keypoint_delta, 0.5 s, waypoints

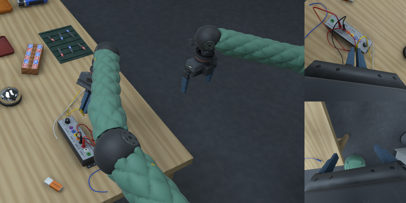R 293 1053 1172, 0 100 0, 79 0 61, 110. L -103 1117 1057, -30 83 -47, -85 0 53, 7. Camera 1214, 9 70 71, 99 -12 0

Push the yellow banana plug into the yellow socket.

R500500500499499500499499500 L509542469466444455453444460
